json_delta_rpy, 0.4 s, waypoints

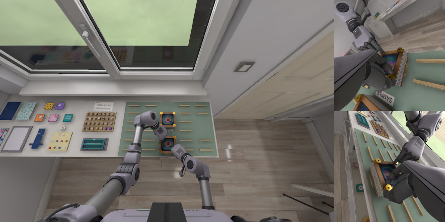R 230 -55 76, 3 4 -100, 73 68 5, 6, tips 16 32 123, 22 61 124, 5 45 63, -12 43 56, -28 40 51. L 336 48 75, -3 -3 -100, 74 67 -5, 5, tips 16 -32 124, 22 -60 125, 5 -45 64, -12 -43 57, -28 -40 52. Base. Head 0 69. Camera 216 1 923, 36 0 -93, 0 -100 0

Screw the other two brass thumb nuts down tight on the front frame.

{"right": {"position": {"x": -0.4, "y": -0.9, "z": -0.7}, "rotation": {"roll": -0.1, "pitch": 0.1, "yaw": 19.0}, "grip": 0.10, "thumb": {"thumb_x": -1.2, "thumb_y": -3.3, "thumb_z": 0.3}, "index": {"index_x": 0.1, "index_y": 3.1, "index_z": 0.3}, "middle": {"middle_x": 0.0, "middle_y": 0.1, "middle_z": 0.0}, "ring": {"ring_x": 0.1, "ring_y": -0.4, "ring_z": 0.5}, "little": {"little_x": 0.3, "little_y": -0.4, "little_z": 0.5}}, "left": {"position": {"x": 2.0, "y": -4.2, "z": 0.1}, "rotation": {"roll": -0.1, "pitch": -0.2, "yaw": 0.2}, "grip": 0.00, "thumb": {"thumb_x": -3.0, "thumb_y": -4.0, "thumb_z": -1.1}, "index": {"index_x": 0.0, "index_y": 2.8, "index_z": -0.8}, "middle": {"middle_x": 0.0, "middle_y": 0.0, "middle_z": -0.5}, "ring": {"ring_x": 0.1, "ring_y": -0.1, "ring_z": -0.1}, "little": {"little_x": 0.0, "little_y": -0.5, "little_z": -0.5}}, "base": {"forward": -0.2, "left": 0.1, "turn_left": 0.0}, "head": {"pan": -0.1, "tilt": 0.0}}
